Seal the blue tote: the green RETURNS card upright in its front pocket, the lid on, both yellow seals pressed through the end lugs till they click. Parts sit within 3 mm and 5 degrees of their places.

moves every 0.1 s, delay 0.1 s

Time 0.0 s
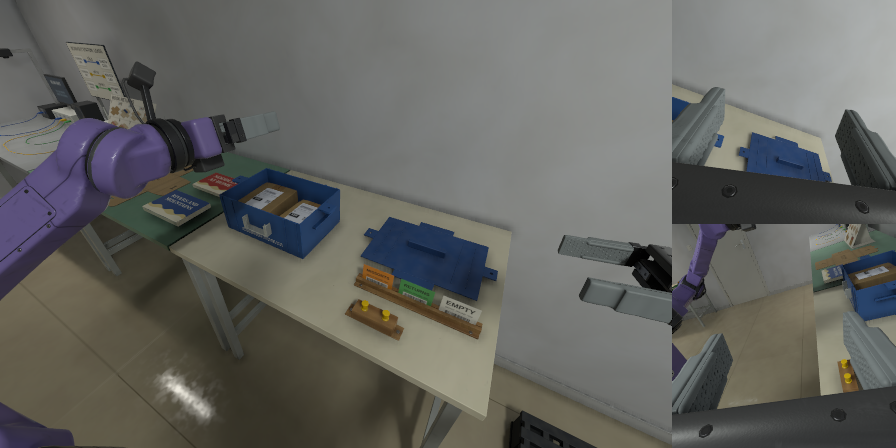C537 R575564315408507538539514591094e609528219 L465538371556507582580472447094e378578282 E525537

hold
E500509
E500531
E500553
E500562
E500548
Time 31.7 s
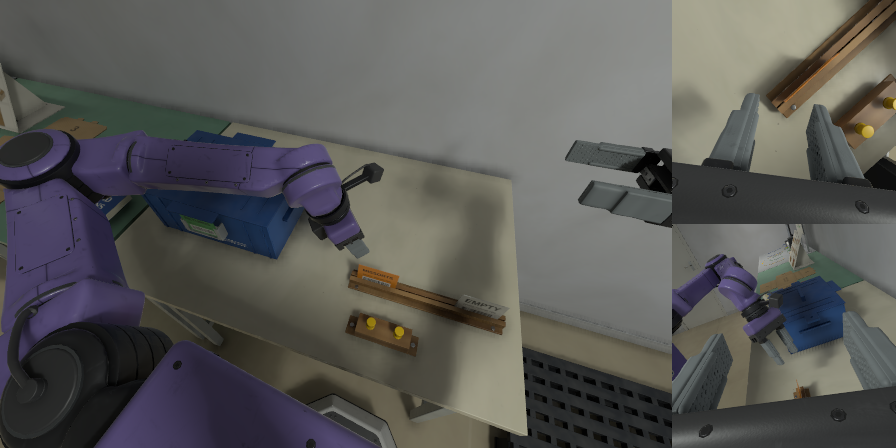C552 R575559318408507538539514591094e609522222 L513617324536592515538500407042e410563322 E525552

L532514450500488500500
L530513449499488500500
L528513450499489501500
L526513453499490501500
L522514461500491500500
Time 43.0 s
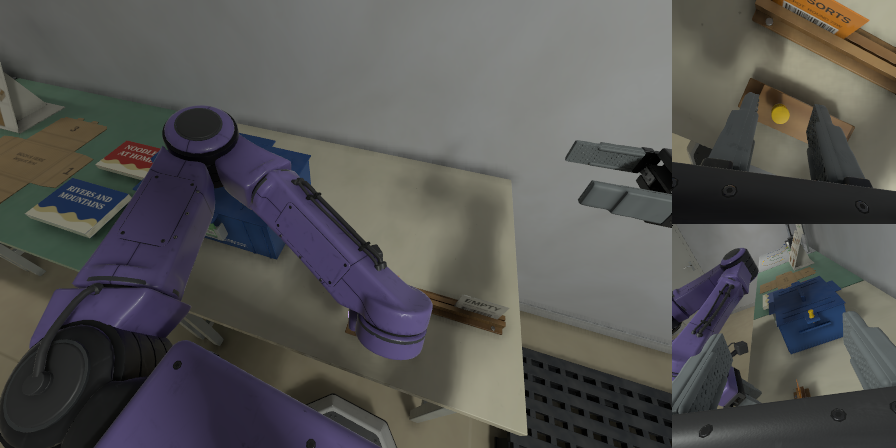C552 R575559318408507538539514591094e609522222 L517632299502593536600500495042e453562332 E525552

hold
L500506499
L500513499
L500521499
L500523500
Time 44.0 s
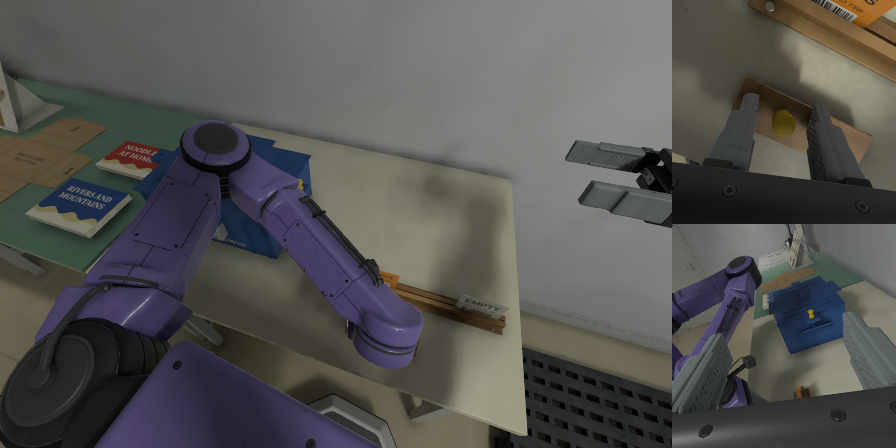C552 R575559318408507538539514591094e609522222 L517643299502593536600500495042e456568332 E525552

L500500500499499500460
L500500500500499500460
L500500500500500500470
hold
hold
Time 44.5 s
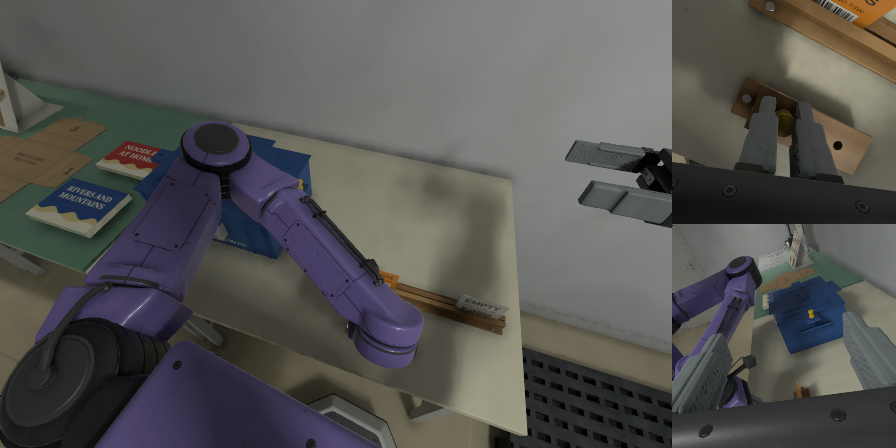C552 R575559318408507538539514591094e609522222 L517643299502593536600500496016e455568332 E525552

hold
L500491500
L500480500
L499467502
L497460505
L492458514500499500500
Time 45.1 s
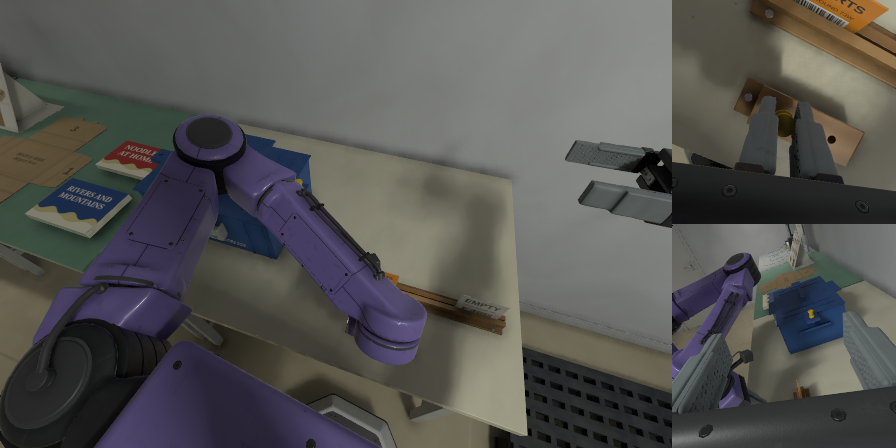C552 R575559318408507538538514591094e609522222 L517635299502593536600500496016e452562332 E525552

L486462524
L479469536500498501500
L474475545500498501500
L471478549
L469479551500498500500
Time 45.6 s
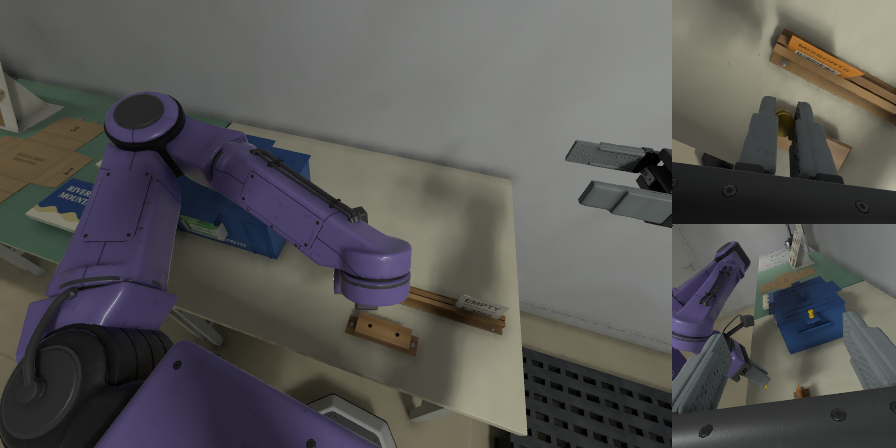C552 R575559318408507538539514591094e609522222 L509619313501593536600500498016e430556329 E525552

L468479550501497500500
L467480549
L465480547501498501500
L463479546501498501500
L461479545500497501500
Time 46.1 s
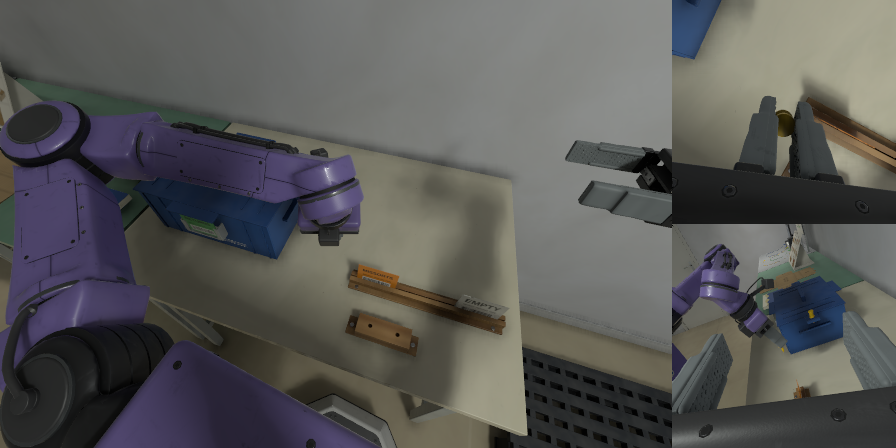C552 R575559318408507538539514591094e609522222 L494610335500593536600500500016e408556320 E525552

L460479544
L460480544500497500500
L459480543
L457483543501498501500
L455486542501498501500
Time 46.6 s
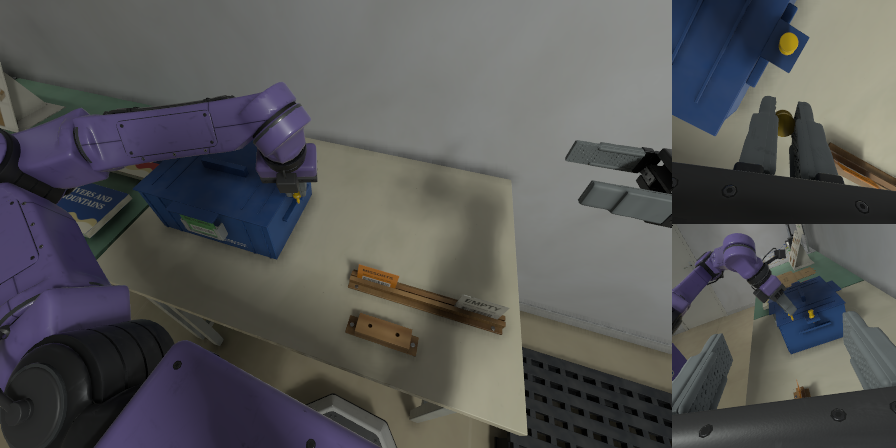C552 R575559318408507538539514591094e609522222 L475601355499594535600499504016e395560310 E525552

L452491540501497501500
L450494538501497501500
L448497536501497501500
L447499534
L446500532500497501500
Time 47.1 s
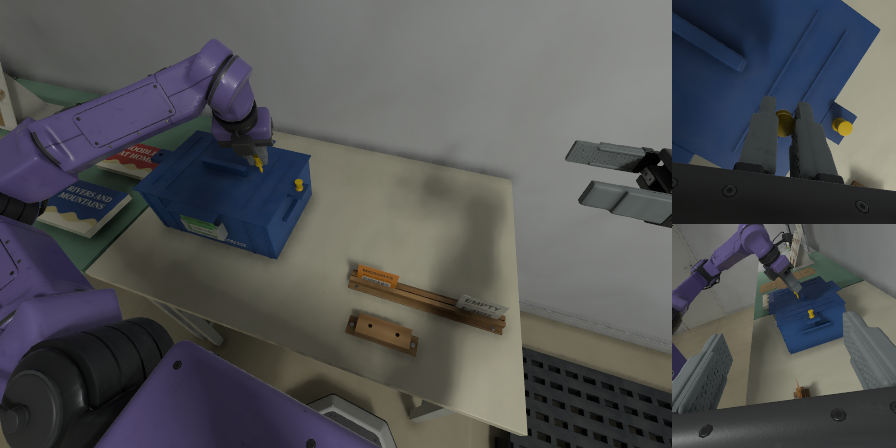C552 R575559318408507538539514591094e609522222 L453597372498593536600500507016e388565303 E525552

L445500530500497501500
L444500528
L443500526501498500500
L442500524501497500500
L441501522
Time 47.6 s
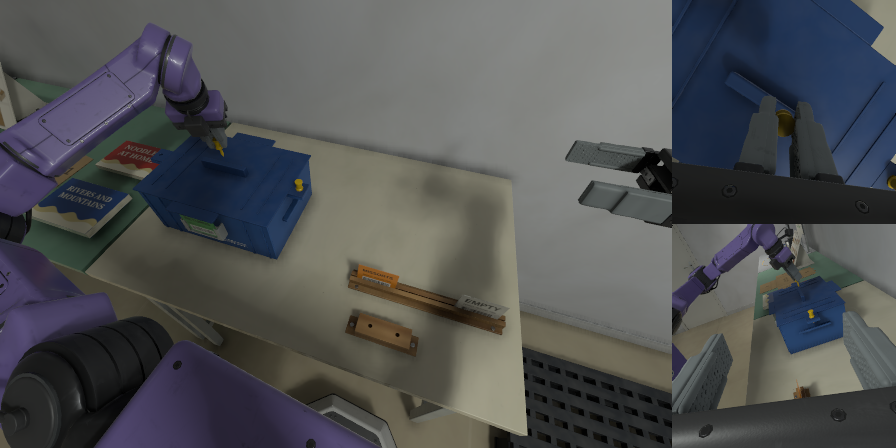C552 R575559318408507538539514591094e609522222 L427597385497593536599500511016e384569298 E525552

L441503519500497501500
L440506516
L440507514500498501500
L441509513501498501500
L446510512501498501500
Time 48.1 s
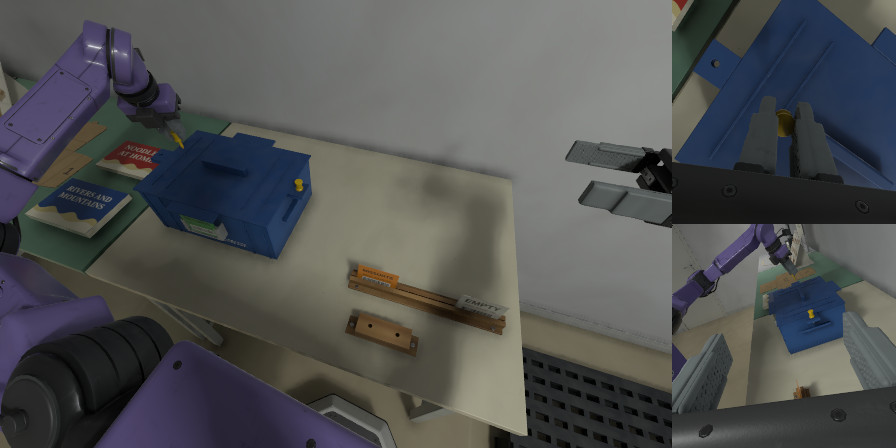C552 R575559318408507538539514591094e609522222 L400599393495593536599500514016e382572295 E525552

L454512510501498501500
L470514507
L485515504
L496511502500499500500
L499505500
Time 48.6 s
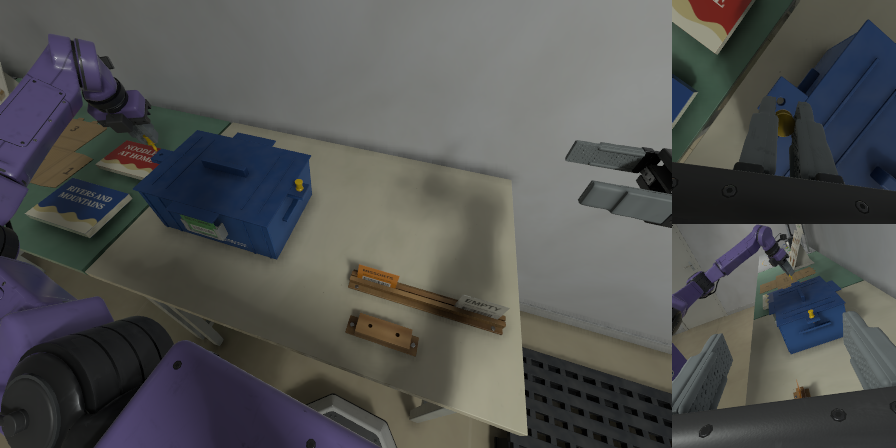C552 R575559318408507538539514591094e609522222 L384605396494593536599500516016e382573294 E525552

hold
hold
hold
L500504506501501501500
L500508510
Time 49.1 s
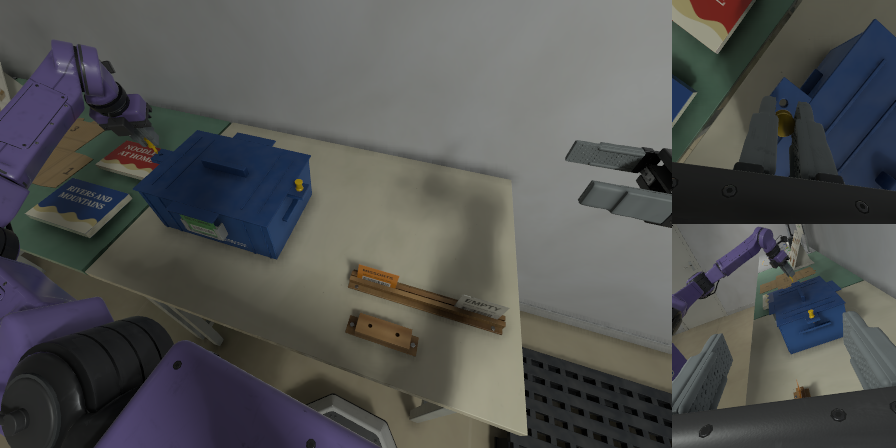C552 R575559318408507538539514591094e609522222 L384606397494593536599500516016e382573295 E525552

L500513509
L500515504
L500516501
L499517499
L500515499
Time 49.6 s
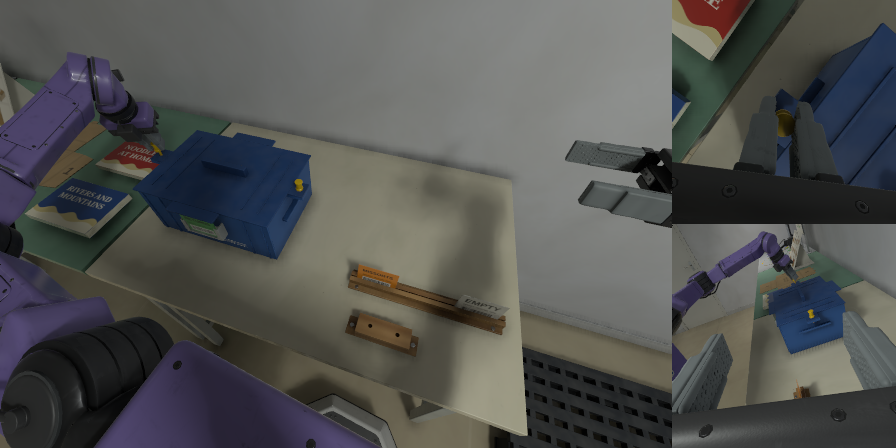C552 R575559318408507538539514591094e609522222 L384613399493593537599501516016e383573296 E525552

L500513500
L500512500
L500515500
L500516500
L501514501
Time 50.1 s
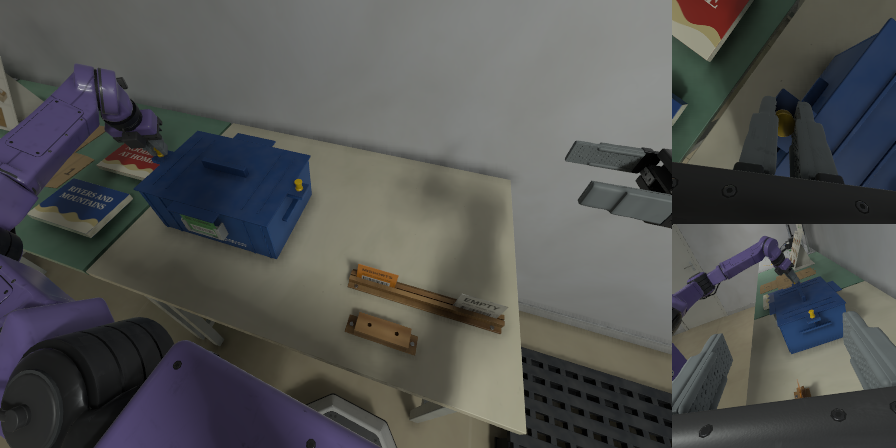C552 R575559318408507538539514591094e609522223 L384615400493592539599501516016e382573296 E525552

L501510501
L501504501
L501500501
R500500502 L501496501
L501495500
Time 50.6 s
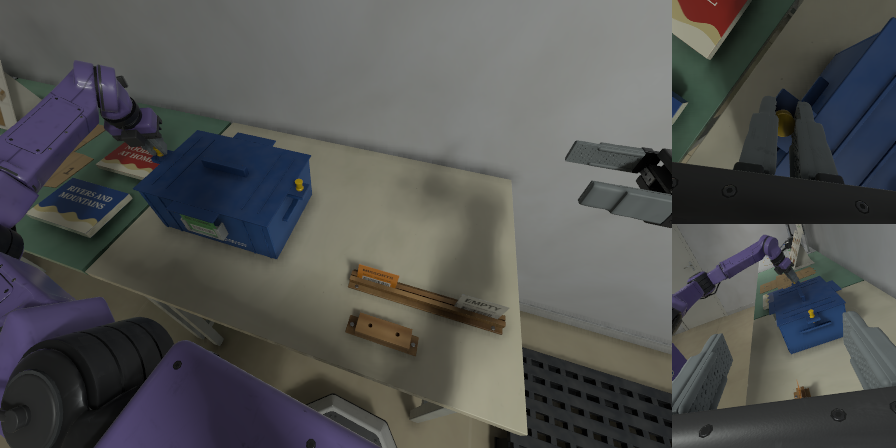C552 R575559318408507538539514591094e609522222 L384615399493593536599501516016e383573295 E525552

hold
L500495500
hold
R500500499
R500500499 L501495500501500500522
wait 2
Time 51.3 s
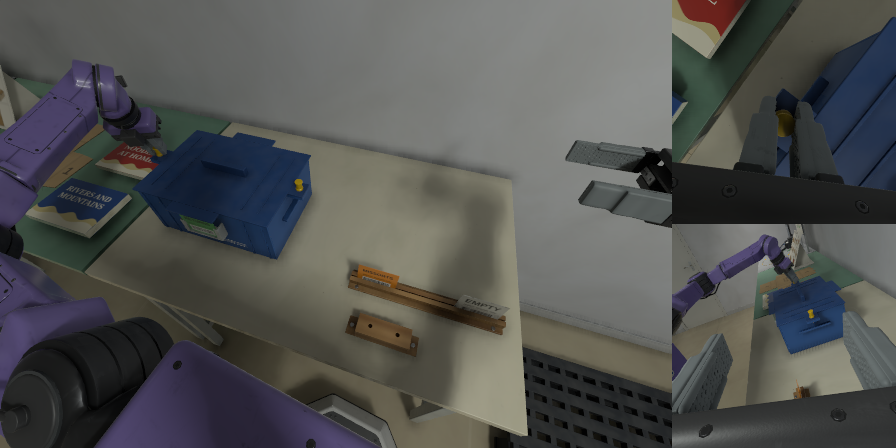C553 R575559318408507538539515591094e609522222 L384614399493593537599501516031e383573295 E525552

hold
L500499500
L499493500
L500484500
L501474498
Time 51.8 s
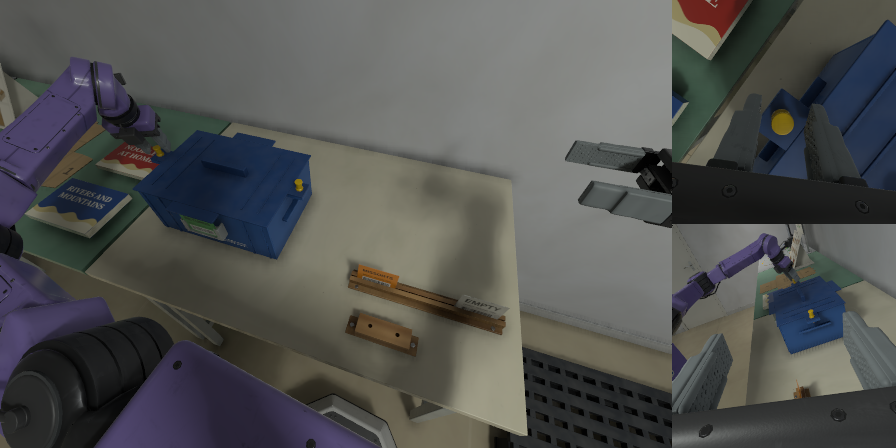C553 R575559318408507538539515591094e609522222 L384612399493593537599501516038e383572295 E525552

L502468495
L502465487
L503466478
L504469473
L505472472500500500540
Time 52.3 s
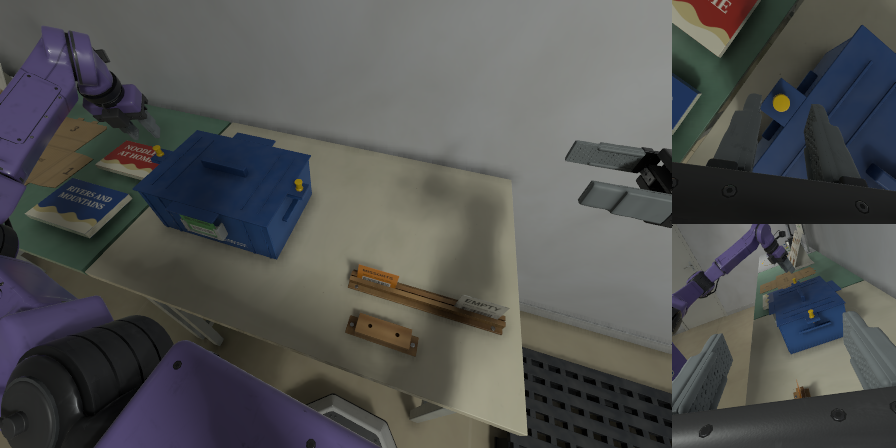C553 R575559318408507538538515591094e609522222 L385598393493593537599501516038e381574293 E525552

L504478477499500500540
L503485484499500500535
L502492491
hold
hold
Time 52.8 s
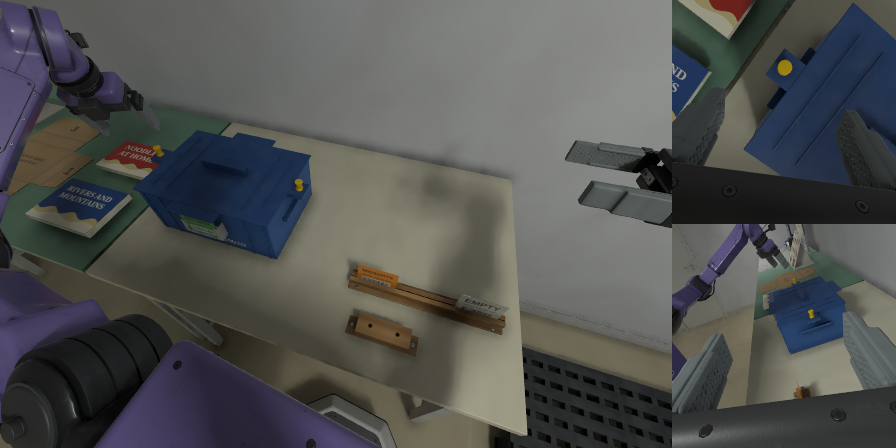C552 R575559318408507538538514591094e609522222 L386590385493593537599501516094e380576290 E525552

L500500500
hold
hold
hold
hold
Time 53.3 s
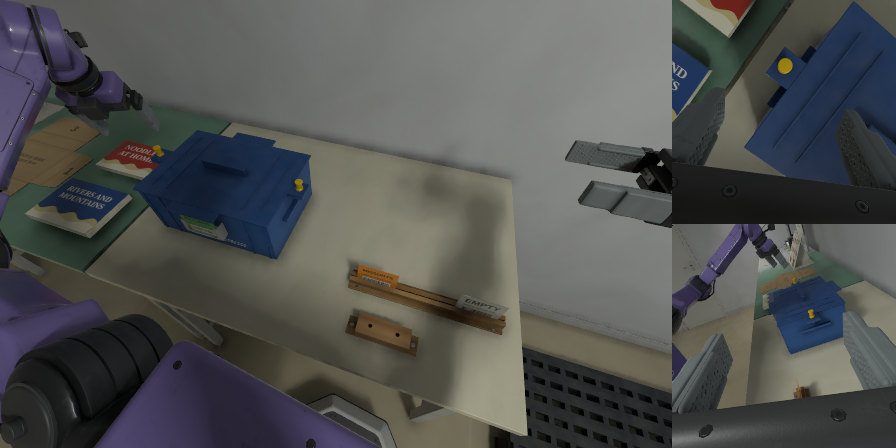C552 R575559318408507538539514591094e609522222 L387590385493593537599501516094e380575290 E525552

hold
hold
hold
hold
hold
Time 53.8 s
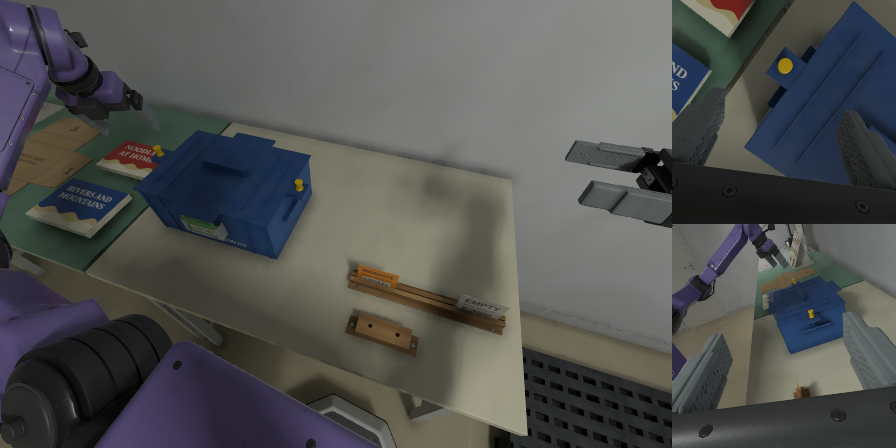C552 R575559318408507538539514591094e609522222 L387590385493593537599501516094e380575290 E525552

done
